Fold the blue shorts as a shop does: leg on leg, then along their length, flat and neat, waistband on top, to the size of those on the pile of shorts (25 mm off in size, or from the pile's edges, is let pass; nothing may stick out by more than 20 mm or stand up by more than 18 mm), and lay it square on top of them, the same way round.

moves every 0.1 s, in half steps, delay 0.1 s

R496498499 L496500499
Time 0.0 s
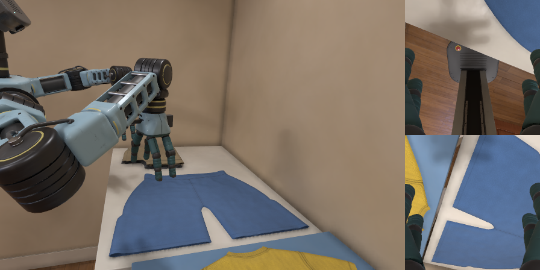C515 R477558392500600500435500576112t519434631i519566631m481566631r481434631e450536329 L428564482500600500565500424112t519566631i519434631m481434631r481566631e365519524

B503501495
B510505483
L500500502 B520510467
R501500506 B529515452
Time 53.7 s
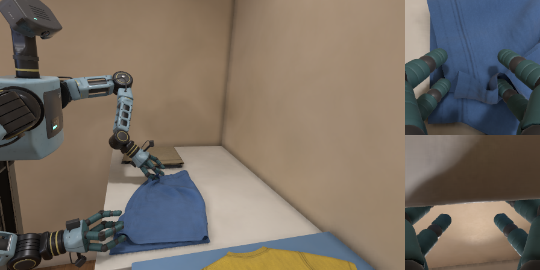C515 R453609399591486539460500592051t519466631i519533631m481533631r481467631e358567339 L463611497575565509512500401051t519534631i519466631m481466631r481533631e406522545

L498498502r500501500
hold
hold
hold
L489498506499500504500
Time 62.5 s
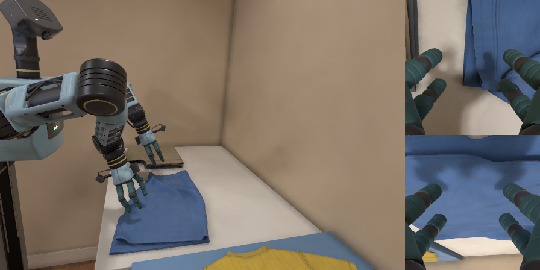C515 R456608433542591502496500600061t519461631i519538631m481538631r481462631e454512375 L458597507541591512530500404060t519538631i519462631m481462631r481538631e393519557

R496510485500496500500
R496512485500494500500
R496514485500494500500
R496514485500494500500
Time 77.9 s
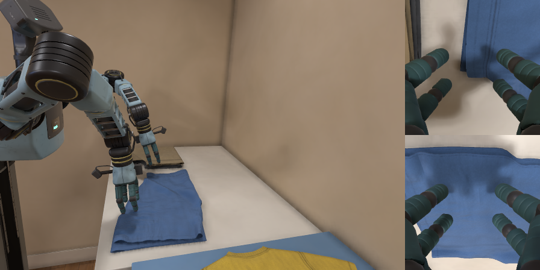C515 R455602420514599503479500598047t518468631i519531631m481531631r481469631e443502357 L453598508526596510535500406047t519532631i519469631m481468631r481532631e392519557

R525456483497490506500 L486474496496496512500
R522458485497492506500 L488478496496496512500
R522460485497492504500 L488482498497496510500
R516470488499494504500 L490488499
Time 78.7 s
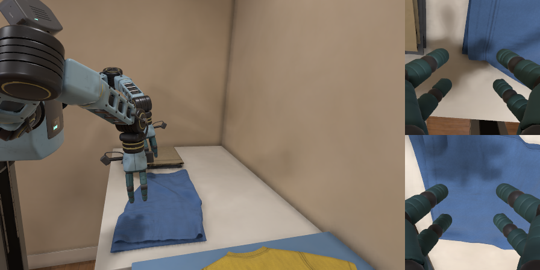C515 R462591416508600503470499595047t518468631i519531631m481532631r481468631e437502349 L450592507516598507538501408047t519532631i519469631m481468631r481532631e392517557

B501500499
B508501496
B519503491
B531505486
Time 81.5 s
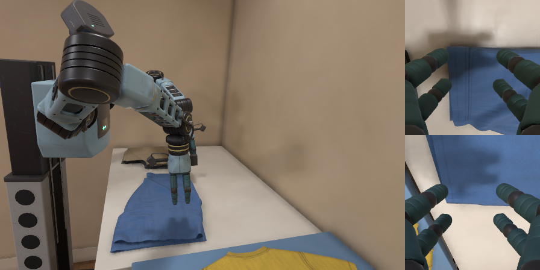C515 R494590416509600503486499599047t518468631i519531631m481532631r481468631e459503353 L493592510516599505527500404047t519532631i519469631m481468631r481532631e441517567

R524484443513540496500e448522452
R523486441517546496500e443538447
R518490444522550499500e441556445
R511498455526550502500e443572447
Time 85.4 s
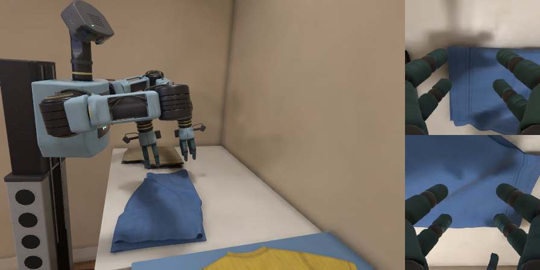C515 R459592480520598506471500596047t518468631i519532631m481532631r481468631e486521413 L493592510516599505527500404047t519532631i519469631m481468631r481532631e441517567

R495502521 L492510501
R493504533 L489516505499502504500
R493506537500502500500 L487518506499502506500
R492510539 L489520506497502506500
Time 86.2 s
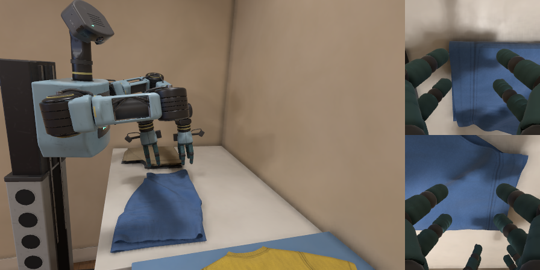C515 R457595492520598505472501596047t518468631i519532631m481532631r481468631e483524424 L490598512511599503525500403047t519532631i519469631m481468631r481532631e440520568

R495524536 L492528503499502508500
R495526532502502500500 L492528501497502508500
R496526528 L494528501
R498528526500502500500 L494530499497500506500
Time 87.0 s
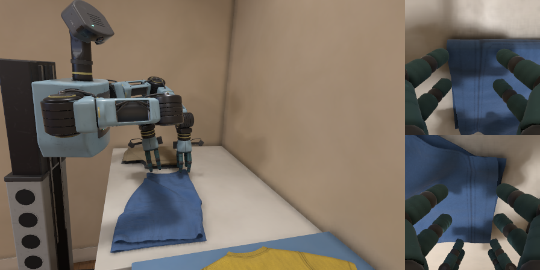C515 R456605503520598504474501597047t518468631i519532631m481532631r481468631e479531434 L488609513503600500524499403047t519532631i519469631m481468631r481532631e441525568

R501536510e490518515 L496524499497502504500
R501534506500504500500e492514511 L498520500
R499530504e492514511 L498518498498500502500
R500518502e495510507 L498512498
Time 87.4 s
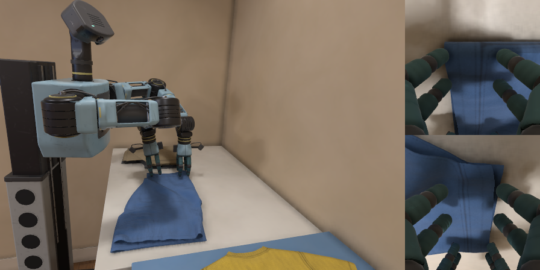C515 R457612505520598503476502597047t518468631i519532631m481532631r481468631e477533438 L488613513501600498523498403047t519532631i519469631m481468631r481532631e442527567

R498510500500500498500
R498502498
hold
R498498498500500500500
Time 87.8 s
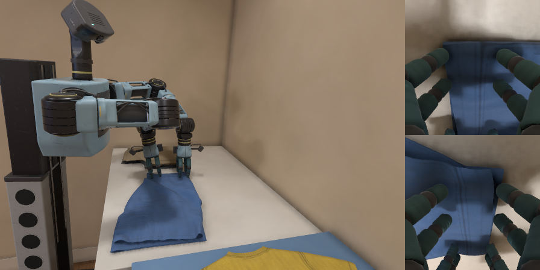C515 R457614506521598503476502597047t518468631i519532631m481532631r481468631e476535439 L487615513501600498523498403047t519532631i519469631m481468631r481532631e443527567

hold
hold
L499498496
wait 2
L500498498
hold
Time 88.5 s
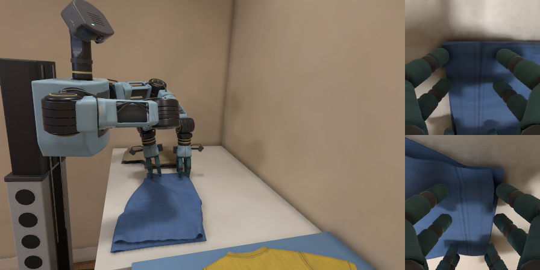C515 R457614506521598502476503597047t518468631i519532631m481532631r481468631e476535439 L487614512501600498523498403047t519532631i519469631m481468631r481532631e443527567

hold
L498498498
R500502498 L499500496
R501506496 L499506496
R499510496 L499510496
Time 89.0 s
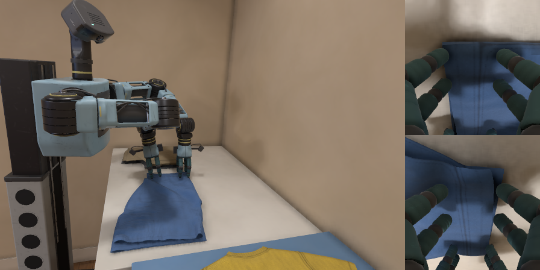C515 R457614506521598502476503597047t518468631i519532631m481532631r481468631e476535439 L488614512501600498523498403047t519532631i519469631m481468631r481532631e443527567

R499510496 L499512496
R498508498 L499510496
hold
hold
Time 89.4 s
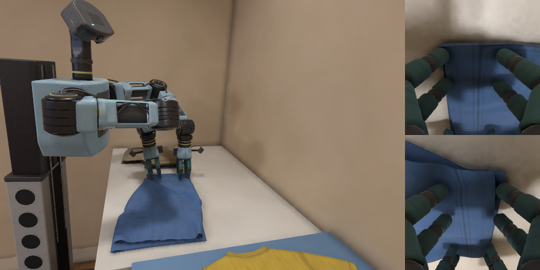C515 R457615505521598502476503597047t518468631i519532631m481532631r481468631e476536439 L488616512501600498523498403047t519532631i519469631m481468631r481532631e443528566

R498500498
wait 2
R500500498 Lt500501500i500499500
R500502498 L498502498
R500504498
R500506498 L498502498
L498502498
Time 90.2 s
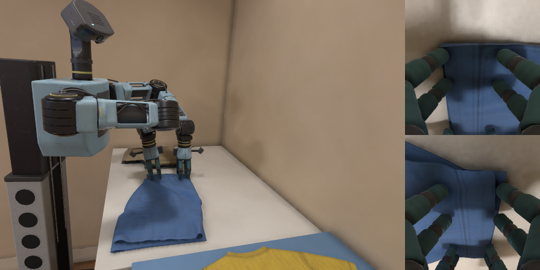C515 R457616505521598502476503597047t518468631i519532631m481532631r481468631e476536439 L488617512501600498523498403048t519532631i519468631m481468631r481532631e444529566

R500506498
hold
L500502498
L500504498
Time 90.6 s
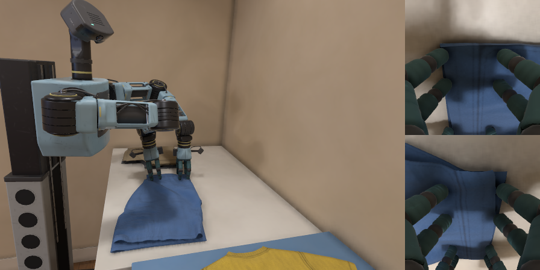C515 R457617505521598502476503597047t518468631i519532631m481532631r481468631e476536439 L488617512501600498523498403048t519532631i519468631m481468631r481532631e444529566

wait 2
R500504498
Rt500504499i500494499m500494499r500506499 Lt500496500i500505500m500506499r500494500
R501504496t500511498i500483496m500483496r500517496 L501504496t500489498i500517497m500517496r500483497
R501504494t500519495i500471491m500471491r500529491 Lt500481495i500528492m500529491r500472492
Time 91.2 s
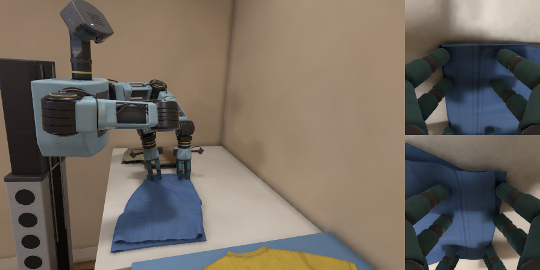C515 R457617505521598502476503597045t518469630i519530631m481530631r481471631e476536439 L488617512501600498523497403044t519531631i519470631m481470631r481530631e444529566

R501502494t500525492i500466486m500467486r500533486 L501502494t500476492i500533486m500533486r500467486
R501502494t500521493i500474489m500475489r500525489 L499502496t500482494i500524490m500524490r500475490
R499502494t500512498i500489497m500490498r500510498 L499502494t500490498i500511497m500509498r500490497
R499502494t500507500i500493499m500493499r500508499 L501502494t500493499i500508498m500506500r500492498
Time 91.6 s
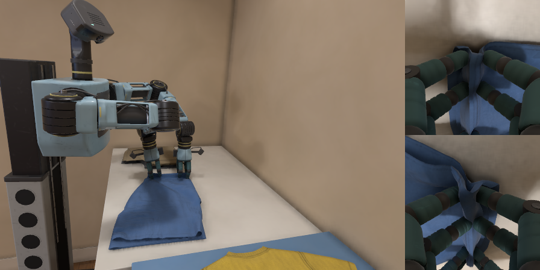C515 R458617504521598502476503597006t518486626i519507625m481508625r481492625e476536438 L488618511501600498523497403011t518516628i519489626m481492625r481511626e444529566

R499502492t500501502i500501502m500501502r500499502 L501502492t500498501i500501501m500498503r500500501
Rt500495503i500509504m500509504r500491504 Lt500503502i500494503m500491504r500507503
R501504492t500493503i500511504m500513504r500487504 L501504492t500505502i500492503m500489504r500510503
R501504492t501494503m500511504r500490504 L501504492t500503503i500494503m500491504r500509504
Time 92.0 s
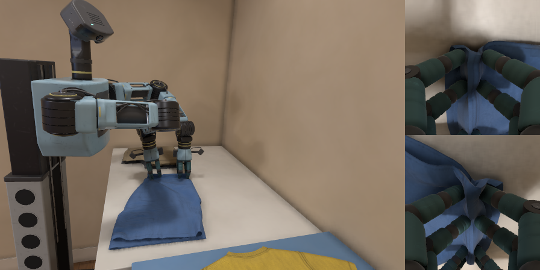C515 R458617504521598502476503597012t518486629i519514629m481512628r481488629e476536438 L488618510501600498523497403016t518517629i519485629m481487629r481513628e445529565

R501506490t501494503i500506502m500505502r500495502 L501504492i500496502m500493503r500508503
R501504490t500499501i500496499m500495499r500505499 L501504494t500498500i500504500m500503500r500499501
Rt500508497i500482493m500481493r500519492 L501506494t500489496i500520493m500519493r500482494
R501506492t500516493i500470486m500470486r500530485 L501504494t500481491i500532484m500531484r500471485
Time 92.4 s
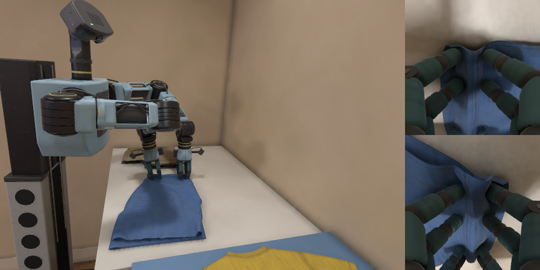C515 R458617503521598502476503597017t518485630i519518630m481517630r481483631e477536437 L488617509501600498523497403019t518517631i519482631m481483631r481516630e446529565

R501504492t500519491i500469483m500470483r500530483 L501504494t500479490i500532482m500531482r500469483
R499502492i500474485m500476486r500524486 L501502494t500482491m500526484
R499502492 L501502494
R499504492 L501504494
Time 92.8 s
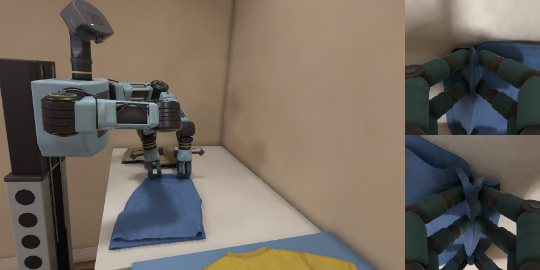C515 R458617502521598502476503597004t518489628i519509628m481508628r481493627e477536436 L489618508501600498523497403004t518511628i519491628m481491628r481509628e446529564

R499504492 L501504492i500526484
R499504492 L501504492
R499504490 L501504492
hold
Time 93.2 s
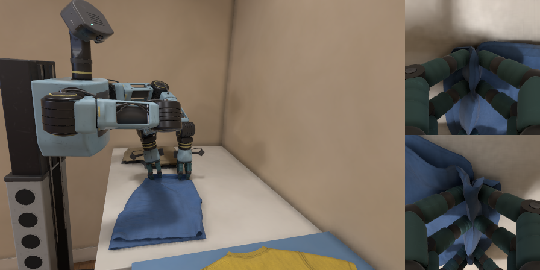C515 R459617501521598503477502597004t518489628i519509628m481508628r481493627e478536435 L489618507501600498523498403004t518511628i519491628m481491628r481509628e447530563

hold
R499506496 L501504496
hold
hold
R499504496 L500502498
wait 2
R499496496 L500494498
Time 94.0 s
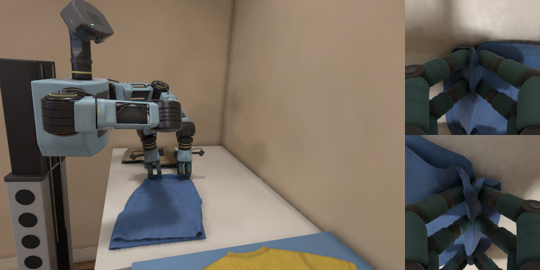C515 R459617501521598503477502597004t518489628i519509628m481508628r481493627e478536435 L489618507501600498523498403004t518511628i519491628m481491628r481509628e447530563

R499486496502498500500 L500484498502500500500
R499474496504498501500 L500474498504498501500
R499466496 L500466498504498501500
R496460497504498501500 L498460500504498501500
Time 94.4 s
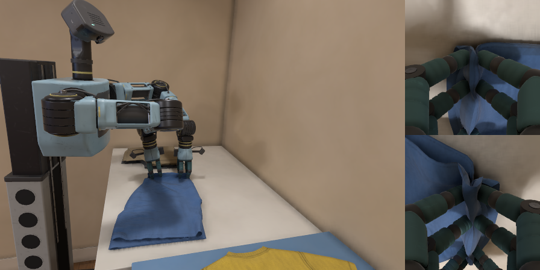C515 R459615500521598504476501597004t518489628i519509628m481508628r481493627e479535434 L489615507500600499524499403004t518511628i519491628m481491628r481509628e447529563

R496458497504498503500 L498458500504498501500
R498456500506498503500 L498458500506498503500
R500458498i500475485 L500458500506498503500
R500460498506498501500 L500460500506500503500
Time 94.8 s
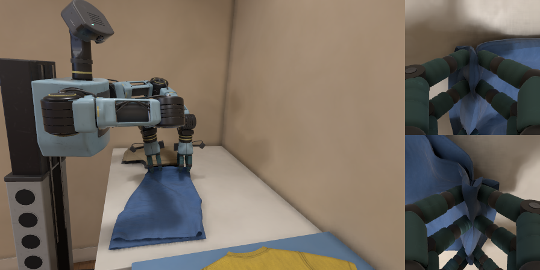C515 R459607500519598507475498597004t518489628i519509628m481508628r481493627e480532431 L489608507500600501525501403004t518511628i519491628m481491628r481509628e446525563

R500462498 L498460500506500501500
R498466498504498501500m500475485 L498464500
R498470498 L498470498504498501500
R498480498502500500500 L500480498
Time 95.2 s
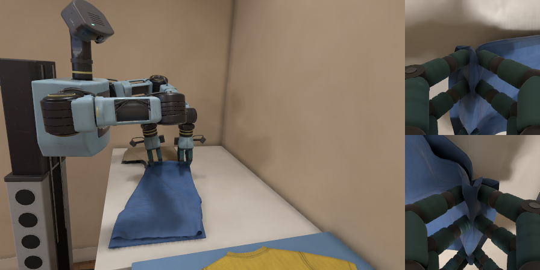C515 R459601500519598510474496596004t518489628i519509628m481508628r481493627e481529429 L489601508499600504525504403004t518511628i519491628m481491628r481509628e446522563

hold
Rt500517492
Rr500524485
hold
R498498500i500474485 L498498500
R498490502502500502500 L498490502502500500500
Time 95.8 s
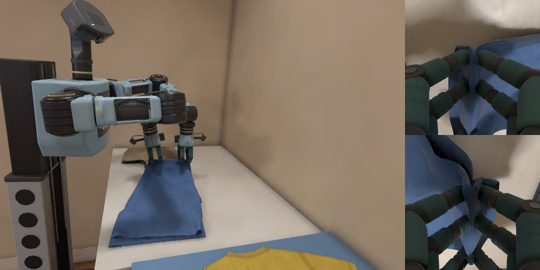C515 R459599500519598510474495596004t518489628i519509628m481508628r481493628e482528428 L489600508498600505526505404004t518511628i519491628m481491628r481509628e446521563

R495480505504500503500 L495480505504500501500
R495470507506500503500i500474484 L495472507506500501500
R495466509506500501500 L494466511506500501500
R494464511506500501500 L494464513506500503500
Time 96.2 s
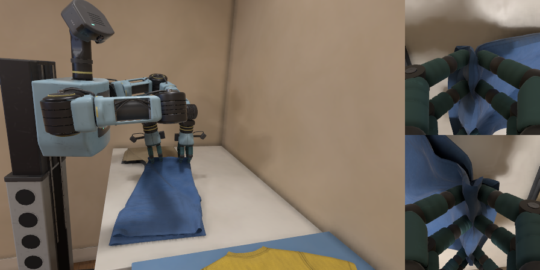C515 R459596501518598512474493596004t518489628i519509628m481508628r481493628e482527428 L488597509498600506526507404004t518511628i519491628m481491628r481509628e445520563

R494464513506500501500 L494462515506500503500
R491462517508500503500 L494460515508500503500
R491460517508500503500 L493460517508500501500
R491458519508500503500 L491458519508500501500
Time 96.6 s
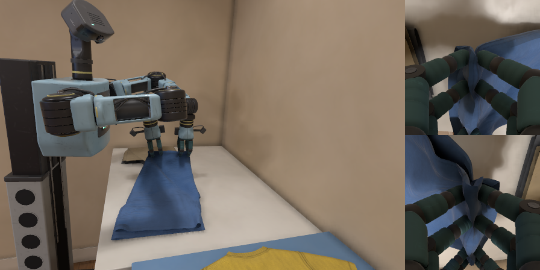C515 R458590504517597515474490596004t518489628i519509628m481508628r481493628e482525428 L488591512497599510526510404004t518511628i519491628m481491628r481509628e444517564

R491456521508500501500 L491458521508500503500
R491456523510500501500 L491456523510500503500
R491456523510500503500e493484507 L491456523510500503500
R491456523510500503500 L490456525510500503500e486478502
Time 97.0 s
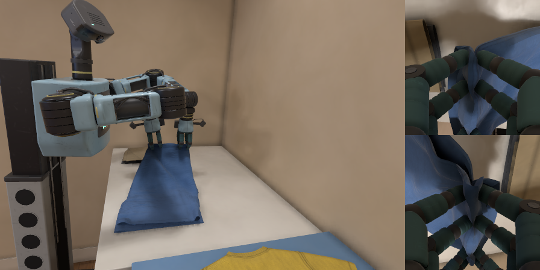C515 R457583508516597520474485595004t518489628i519509629m481508628r481493628e481523429 L486583516495599514526515405004t518510628i519491628m481491628r481509628e441514566

R490456525510500503500 L490458525510500503500
R490458527510500503500 L490458527510500503500
R488460529508500503500 L490460529510500501500m500527484
R488460531508500501500 L489460531508500501500
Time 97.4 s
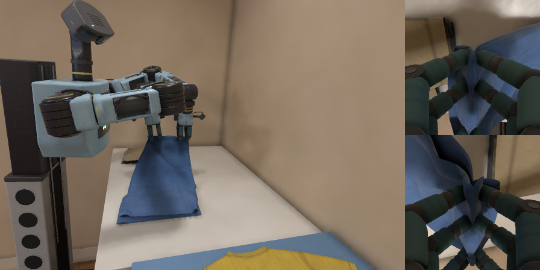C515 R455575513514596525475479595004t518490628i519509629m481508628r481493628e480520430 L485576521494598520525520405004t518510628i519491628m481491628r481509628e438511566

R488460531508500501500r500525485 L489460531508500503500r500474484
R488462531508500501500 L488462531508500503500i500527484
R488464531508500503500 L488464531510500503500r500473484
R488466531508500503500 L488466531
